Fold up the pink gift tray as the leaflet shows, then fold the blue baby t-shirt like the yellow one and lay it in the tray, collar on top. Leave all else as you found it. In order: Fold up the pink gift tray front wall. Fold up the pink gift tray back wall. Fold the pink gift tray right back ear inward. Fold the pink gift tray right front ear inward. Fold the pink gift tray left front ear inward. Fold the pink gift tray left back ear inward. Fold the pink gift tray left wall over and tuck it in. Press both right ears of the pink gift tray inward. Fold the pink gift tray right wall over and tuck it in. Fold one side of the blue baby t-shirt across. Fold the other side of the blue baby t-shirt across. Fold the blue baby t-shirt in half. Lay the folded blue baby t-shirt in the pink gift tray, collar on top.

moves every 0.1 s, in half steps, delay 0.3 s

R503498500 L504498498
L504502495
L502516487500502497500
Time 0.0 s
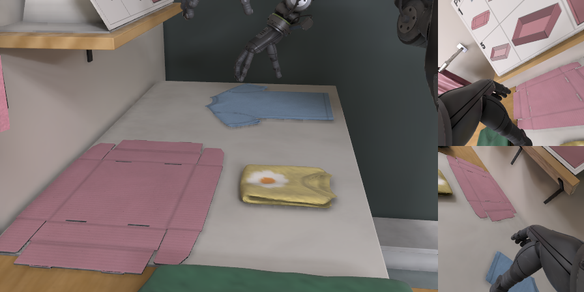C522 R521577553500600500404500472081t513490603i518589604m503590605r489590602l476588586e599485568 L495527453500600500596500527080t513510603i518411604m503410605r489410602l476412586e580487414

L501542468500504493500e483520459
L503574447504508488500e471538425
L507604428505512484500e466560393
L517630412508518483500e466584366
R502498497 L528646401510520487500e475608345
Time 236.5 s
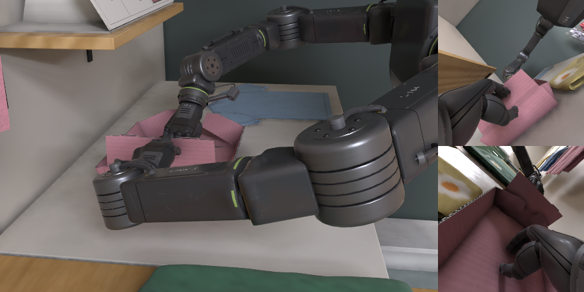C522 R480606489497600494465494407026t513520604i518559605m504559605r489559602l477560592e539550566 L475593442511572569489570429037t516461600i517411604m504411605r489410602l477412586e527556364

L506512535503500500500
L506514532
L505516529497500500500
L504516528492500501500
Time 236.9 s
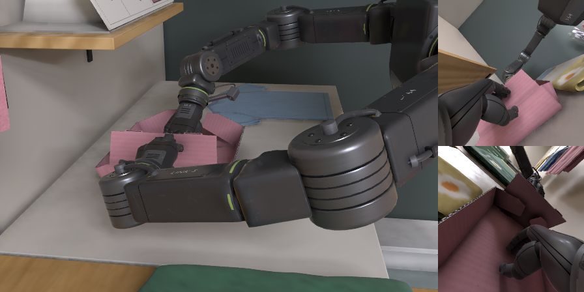C522 R480606489497600494465494407026t513520604i518559605m504559605r489559602l477560592e539550566 L476594447511570571489571431037t516461600i517411604m504411605r489410602l477412586e526557366

L503516525489500502500
L504512518
hold
hold
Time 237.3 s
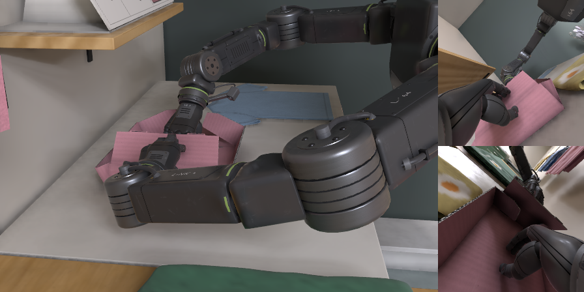C522 R480606489497600494465494407026t513520604i518559605m504559605r489559602l477560592e539550566 L477596451511571570489571430038t516461600i517411604m503409605r489410602l477412586e525558368

hold
Rt500495501
hold
Lt496534504i500515501m500520501r500514501l500510505
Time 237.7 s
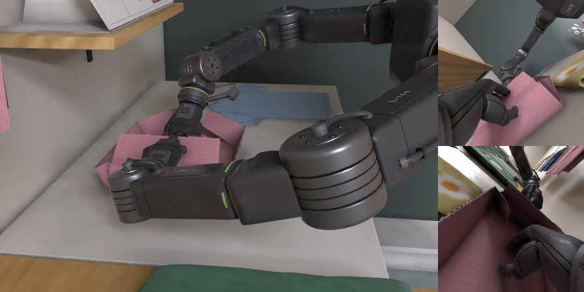C522 R480606489497600494465494407026t513520604i518559605m504559605r489559602l477560592e539550566 L477597452511572569489569429039t516461600i517411604m503408604r489410602l477412586e525558368

Lm500524500
Li501513500m500527499
Li501507500m500522498r500506499l500505502
L501506506i500504500m500516498
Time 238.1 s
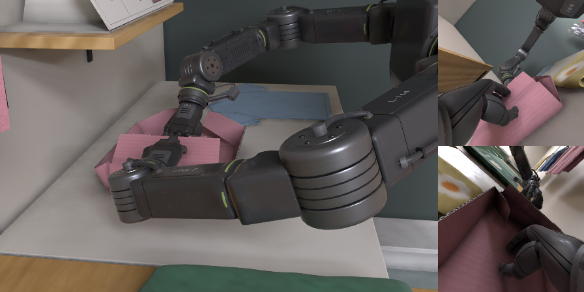C522 R480606489497600494465494407026t513520604i518559605m504559605r489559602l477560592e539550566 L477597453511572569489569429046t514475604i517418606m503413605r489417603l477417588e525558368

L501502508i500505500m500505500
L503498510i500506500m500492502
L503496510i500506500m500489502
L503496510m500490501
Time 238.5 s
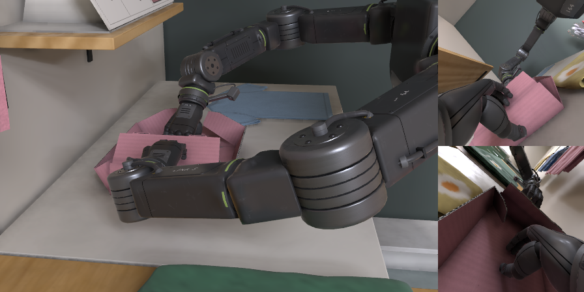C522 R480606489497600494465494407026t512520604i518559605m504559605r489559602l477560592e539550566 L477597453511572569489569429050t512494604i518424605m503438603r490426602l477424591e525558368

L503496510500500500500m500492501
L502496511m500493501
L502494511i500501501m500494501
L502494511i500499501m500494501
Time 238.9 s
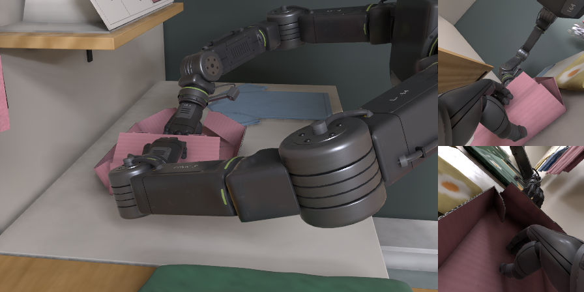C522 R480606489497600494465494407026t513520604i518559605m504559605r489559602l477560592e539550566 L477596454511572568489569429053t512495604i518428605m503430604r490426602l477424591e525558368

L502492511500500500500
L503492510i500496500m500496501
L503492510502500501500i500496500
L503492510i500496500
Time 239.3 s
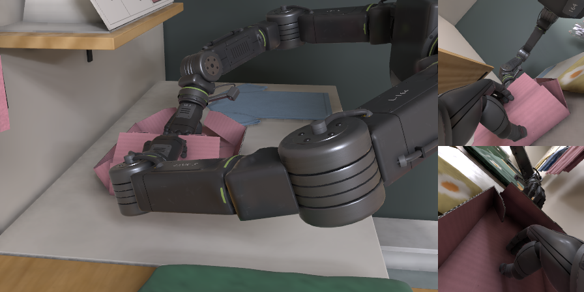C522 R480606489497600494465494407026t513520604i518559605m504559605r489559602l477560592e539550566 L477595455511572569489570429054t512495604i518431606m503426605r490426602l477424591e524557368

Rt500495500 L503492510m500498500
L501494508
L501496506500500500500m500499500
Rt500495501
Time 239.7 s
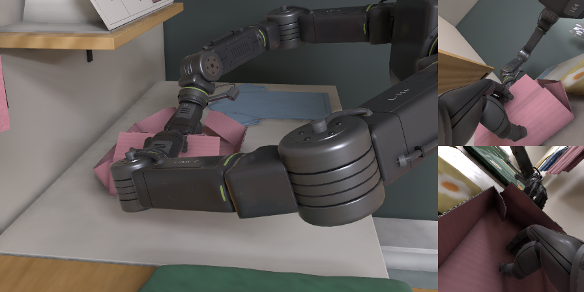C522 R480606489497600494465494407026t513520604i518559605m504559605r489559602l477560592e539550566 L478593456511571570489571430056t512495604i518427606m503425605r490426602l477424591e524557368

hold
Lm500499500
Rt500496502
Li500500499
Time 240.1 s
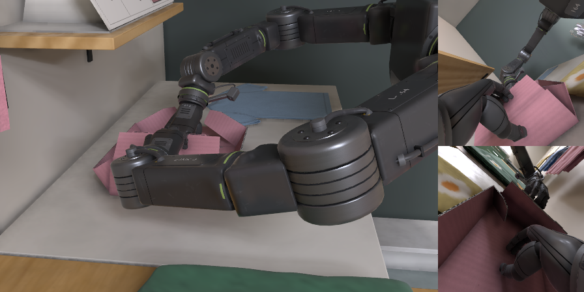C522 R480606489497600494465494407026t513520604i518559605m504559605r489559602l477560592e539550566 L477593456511571570489571430056t512495604i518426606m503425605r490426602l477424591e524557368

Lm500500501
hold
L500500503
L494494491
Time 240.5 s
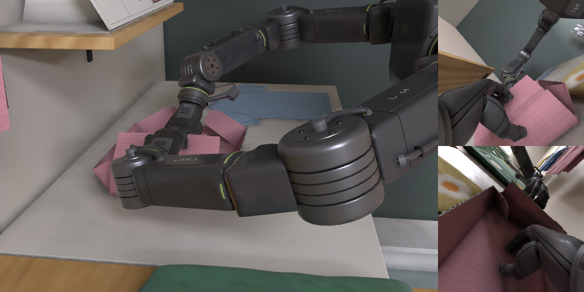C522 R480606489497600494465494407026t513520604i518559605m504559605r489559602l477560592e539550566 L477593456511571570489571430056t512495604i518427605m503425605r490426602l477424591e524557368

L488488473i500500501
L484484458m500501500
L486486449
L490490444
